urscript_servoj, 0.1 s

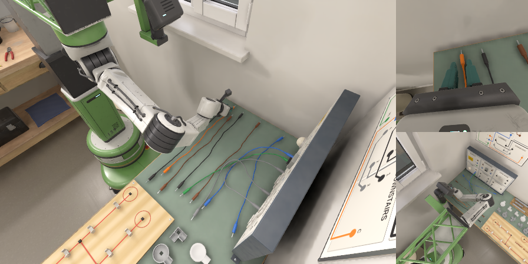R joints 11 86 -135 112 -14 -18 -86, 640 411 909, 3 76 -65, 100 -3 0, 23. Torso joints 475. Base. Camera 994 -226 1691, -39 43 -81, 76 65 -2
servoj([0.1854, 1.5049, -2.3571, 1.9554, -0.2376, -0.3206, -1.5002])
rq_move(193)
set_torso([0.475])
set_base([0.000, 0.000, 0.0000])

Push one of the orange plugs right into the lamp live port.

servoj([0.1294, 1.4641, -2.3467, 1.8783, -0.2299, -0.3042, -1.5019])
